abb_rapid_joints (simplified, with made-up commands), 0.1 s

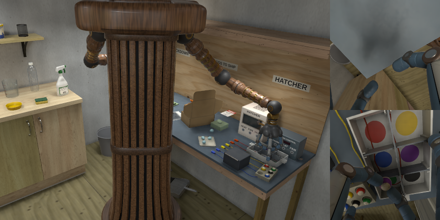R joints 61 47 93 84 -48 -79 -35, -150 -791 915, -9 -2 -100, -39 -92 6, 18, tips 0 -19 163, 115 0 177, 0 19 163, -115 0 177. L joints 27 52 -78 79 51 -92 94, 729 88 1019, 0 0 -100, -67 -74 1, 46, tips 0 32 163, 144 0 159, 0 -33 163, -146 0 157. Torso joints 602. Base. Camera -1605 -21 1858, 91 -7 -42, -6 -100 3
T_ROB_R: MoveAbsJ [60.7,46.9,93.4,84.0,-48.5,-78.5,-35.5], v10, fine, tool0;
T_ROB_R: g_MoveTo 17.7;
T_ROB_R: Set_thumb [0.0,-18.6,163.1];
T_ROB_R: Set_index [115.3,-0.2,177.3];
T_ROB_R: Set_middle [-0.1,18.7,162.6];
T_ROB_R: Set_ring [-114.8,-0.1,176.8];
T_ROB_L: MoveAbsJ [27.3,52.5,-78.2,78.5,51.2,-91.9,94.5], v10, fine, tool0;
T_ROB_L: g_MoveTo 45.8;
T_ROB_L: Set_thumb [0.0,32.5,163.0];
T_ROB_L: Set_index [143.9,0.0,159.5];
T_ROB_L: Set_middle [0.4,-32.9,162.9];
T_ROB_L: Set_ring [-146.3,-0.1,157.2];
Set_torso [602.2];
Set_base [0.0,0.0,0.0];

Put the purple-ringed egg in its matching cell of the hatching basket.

T_ROB_R: MoveAbsJ [58.1,47.0,91.9,81.8,-48.5,-77.6,-36.3], v400, fine, tool0;
T_ROB_R: g_MoveTo 2.7;
T_ROB_R: Set_thumb [0.0,-13.7,159.4];
T_ROB_R: Set_index [115.2,-0.2,177.3];
T_ROB_R: Set_middle [0.9,11.0,157.0];
T_ROB_R: Set_ring [-114.9,-0.1,176.7];
T_ROB_L: MoveAbsJ [27.4,52.4,-78.2,78.8,51.2,-92.0,94.5], v20, fine, tool0;
T_ROB_L: Set_index [147.4,0.0,156.1];
T_ROB_L: Set_middle [0.4,-33.0,162.8];
T_ROB_L: Set_ring [-146.1,-0.1,158.0];
